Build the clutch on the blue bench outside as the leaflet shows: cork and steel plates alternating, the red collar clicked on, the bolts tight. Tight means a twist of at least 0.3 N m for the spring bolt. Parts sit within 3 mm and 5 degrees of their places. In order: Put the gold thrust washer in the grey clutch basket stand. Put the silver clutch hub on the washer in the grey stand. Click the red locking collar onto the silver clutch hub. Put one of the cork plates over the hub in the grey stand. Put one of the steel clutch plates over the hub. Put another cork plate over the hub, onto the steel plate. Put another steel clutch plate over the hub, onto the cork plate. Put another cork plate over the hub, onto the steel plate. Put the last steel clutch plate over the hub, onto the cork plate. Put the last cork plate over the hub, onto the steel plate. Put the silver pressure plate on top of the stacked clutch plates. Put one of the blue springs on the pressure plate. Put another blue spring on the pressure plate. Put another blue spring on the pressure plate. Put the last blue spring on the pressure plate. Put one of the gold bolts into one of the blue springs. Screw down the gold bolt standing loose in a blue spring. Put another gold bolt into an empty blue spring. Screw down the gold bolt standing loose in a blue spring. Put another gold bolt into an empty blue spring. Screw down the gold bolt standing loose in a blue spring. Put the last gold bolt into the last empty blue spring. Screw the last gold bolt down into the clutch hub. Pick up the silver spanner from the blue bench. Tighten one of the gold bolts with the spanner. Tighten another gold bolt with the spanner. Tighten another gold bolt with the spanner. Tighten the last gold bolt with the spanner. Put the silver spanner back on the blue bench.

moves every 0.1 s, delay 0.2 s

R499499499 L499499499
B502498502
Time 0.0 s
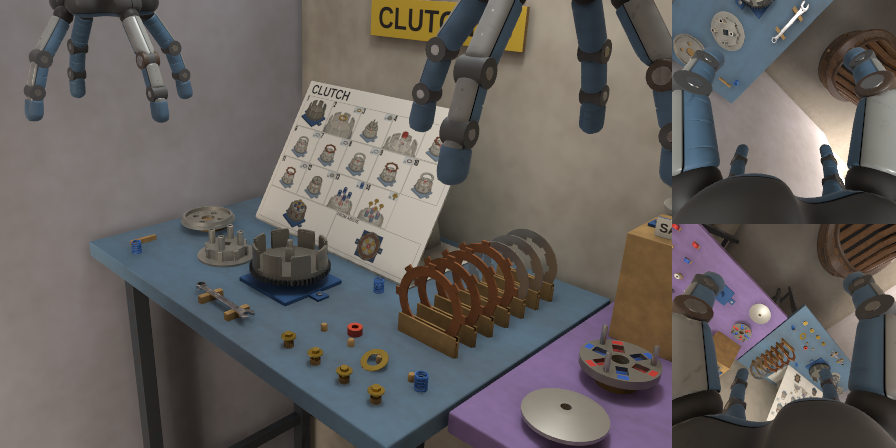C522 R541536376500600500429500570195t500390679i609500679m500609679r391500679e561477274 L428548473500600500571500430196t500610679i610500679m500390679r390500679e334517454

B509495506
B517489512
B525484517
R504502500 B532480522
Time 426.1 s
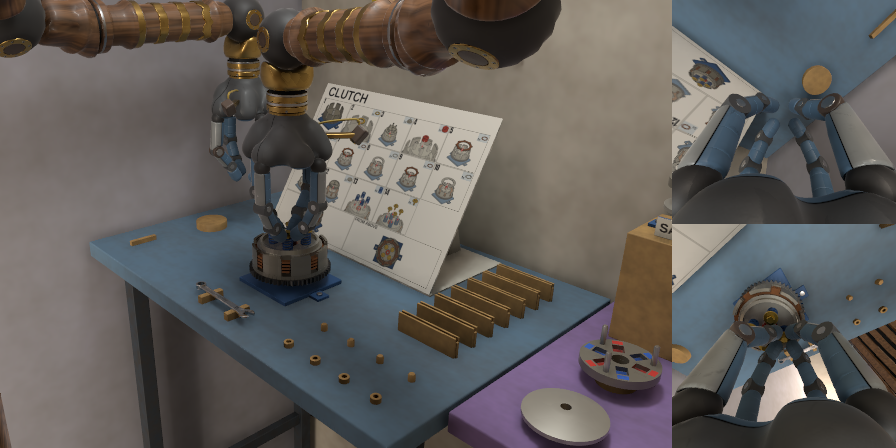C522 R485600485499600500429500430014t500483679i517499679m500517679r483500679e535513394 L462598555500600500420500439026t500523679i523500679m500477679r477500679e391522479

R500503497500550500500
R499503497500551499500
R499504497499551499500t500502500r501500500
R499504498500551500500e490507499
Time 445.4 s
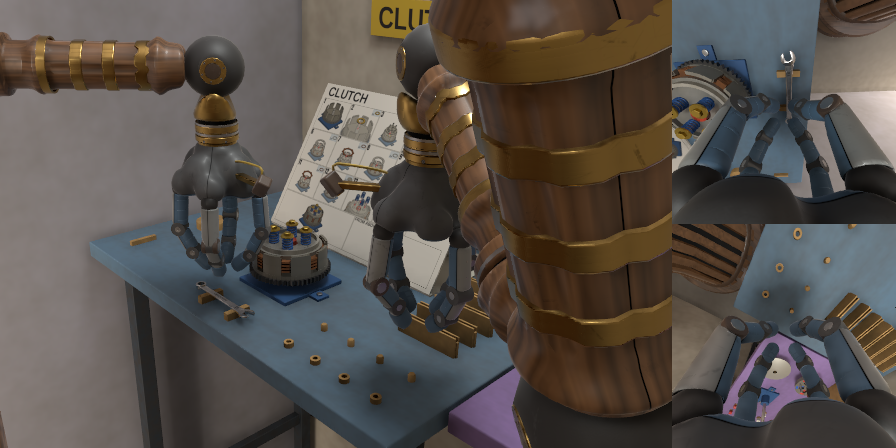C522 R529598418501600500586499550029t500475679i525500679m500524678r475500679e540563320 L462609471499600500494500400024t500522679i522500679m500478679r478500679e360527453

L500500498500500500500
hold
hold
L499501498e501498503
L499506498e501495507
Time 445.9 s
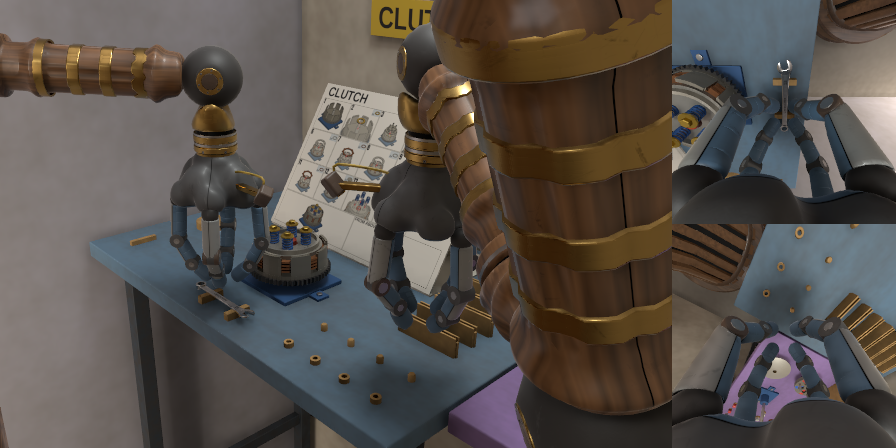C522 R529598418501600500586500550029t500475679i525500679m500524678r475500679e541563321 L462611470500600500495500400024t500522679i522500679m500478679r478500679e360526454

L500511498e503491512
L500514498e504488516
L500515498e505488516
L500513499e505492513
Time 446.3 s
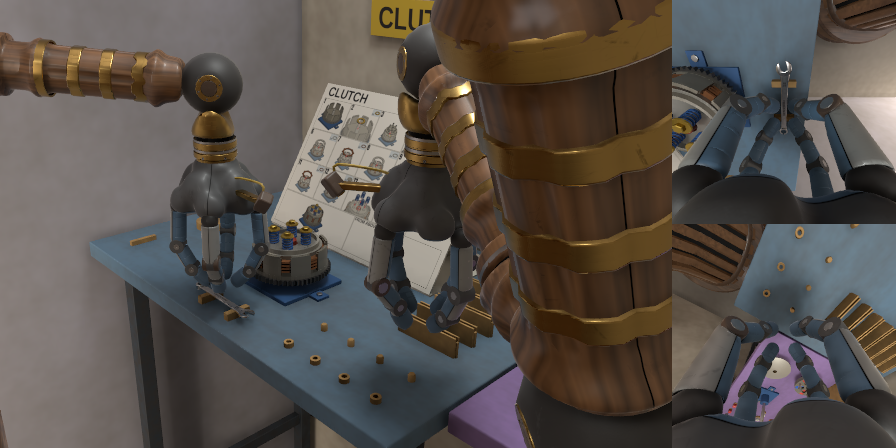C522 R529598418501600500587500550029t500475679i525500679m500524678r475500679e541562321 L462614469500600500495500400024t500522679i522500679m500478679r478500679e361523458

L499508499e503495508
hold
hold
Lt500499500
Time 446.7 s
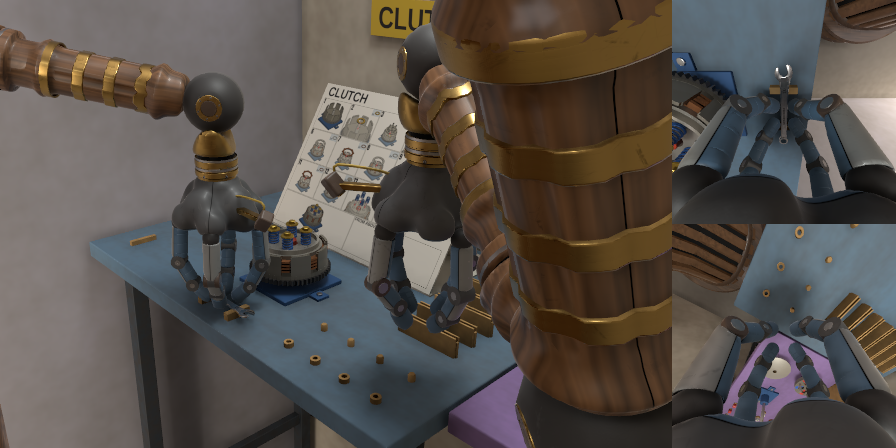C522 R529598418501600500587500550029t500475679i525500679m500524678r475500679e541563321 L462619469500600500495500400024t500522679i522500679m500478679r478500679e362520462

Lt500495500i495500500m500505500r505500500
Lt500495500
Lt500494500i495500500m500505500r505500500
Lt500494500i494500500m500505500r505500500
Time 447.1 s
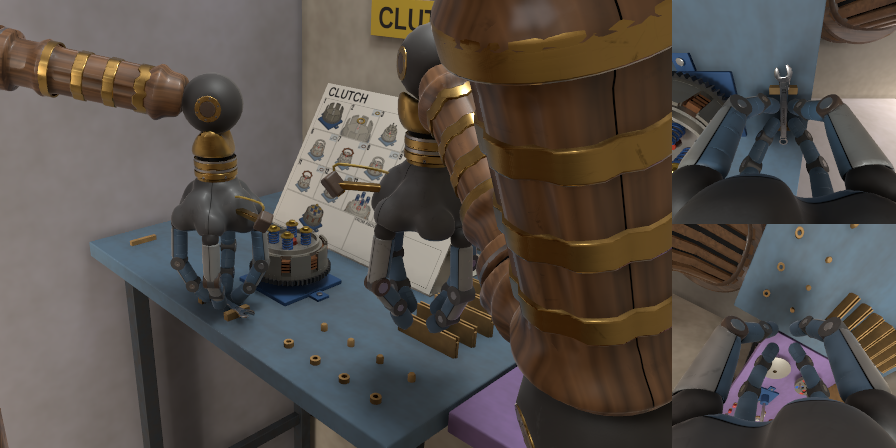C522 R529598418501600500587500550029t500475679i525500679m500524678r475500679e541563321 L462619469500600500495500400020t500519679i520500679m500480679r480500679e362520462

Lt500494500i495500500m500505500r505500500
Lt500494500i494500500m500506500r505500500
L500500499t500493499i493500499m500507499r506500500
Lt500493499i493500499m500507499r506500500
